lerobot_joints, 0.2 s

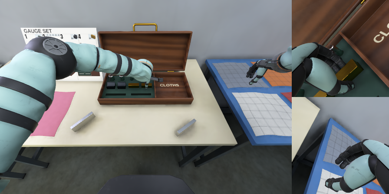R joints 88 100 -84 106 -125 64 -141, 518 -453 182, 1 0 -100, 94 -34 1, 32, tips 13 17 105, 18 62 105, 4 62 105. L joints 108 22 -115 71 84 -51 103, 621 -7 46, 0 -2 -100, -100 2 -1, 28, tips 12 -19 105, 18 -59 105, 3 -59 105. Torso joints 237. Base. Head 0 43. Camera 145 -2 516, 63 0 -78, 0 -100 0
{"right_j1.pos": 87.8, "right_j2.pos": 100.3, "right_j3.pos": -84.2, "right_j4.pos": 106.4, "right_j5.pos": -124.9, "right_j6.pos": 64.3, "right_j7.pos": -141.4, "right_grip.pos": 40, "right_thumb_x.pos": 12.9, "right_thumb_y.pos": 17.0, "right_thumb_z.pos": 105.0, "right_index_x.pos": 17.6, "right_index_y.pos": 61.6, "right_index_z.pos": 105.1, "right_middle_x.pos": 3.7, "right_middle_y.pos": 61.7, "right_middle_z.pos": 105.3, "left_j1.pos": 107.9, "left_j2.pos": 22.1, "left_j3.pos": -115.3, "left_j4.pos": 71.1, "left_j5.pos": 84.5, "left_j6.pos": -50.9, "left_j7.pos": 102.9, "left_grip.pos": 34, "left_thumb_x.pos": 12.2, "left_thumb_y.pos": -18.8, "left_thumb_z.pos": 104.7, "left_index_x.pos": 18.0, "left_index_y.pos": -59.2, "left_index_z.pos": 105.1, "left_middle_x.pos": 3.5, "left_middle_y.pos": -58.9, "left_middle_z.pos": 105.1, "t1.pos": 236.8, "forward.pos": 0.0, "left.pos": 0.0, "turn_left.pos": 0.0, "pan.pos": -0.1, "tilt.pos": 43.0}

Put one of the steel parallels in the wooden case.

{"right_j1.pos": 87.6, "right_j2.pos": 100.4, "right_j3.pos": -84.2, "right_j4.pos": 107.0, "right_j5.pos": -124.8, "right_j6.pos": 63.8, "right_j7.pos": -141.5, "right_grip.pos": 40, "right_thumb_x.pos": 13.0, "right_thumb_y.pos": 16.8, "right_thumb_z.pos": 105.0, "right_index_x.pos": 17.6, "right_index_y.pos": 61.5, "right_index_z.pos": 105.1, "right_middle_x.pos": 3.8, "right_middle_y.pos": 62.3, "right_middle_z.pos": 105.3, "left_j1.pos": 108.4, "left_j2.pos": 22.1, "left_j3.pos": -115.7, "left_j4.pos": 71.2, "left_j5.pos": 85.0, "left_j6.pos": -50.6, "left_j7.pos": 102.7, "left_grip.pos": 35, "left_thumb_x.pos": 12.4, "left_thumb_y.pos": -18.7, "left_thumb_z.pos": 104.3, "left_index_x.pos": 18.0, "left_index_y.pos": -59.3, "left_index_z.pos": 105.0, "left_middle_x.pos": 3.4, "left_middle_y.pos": -58.9, "left_middle_z.pos": 105.1, "t1.pos": 237.1, "forward.pos": 0.0, "left.pos": 0.1, "turn_left.pos": 0.0, "pan.pos": 0.0, "tilt.pos": 43.0}
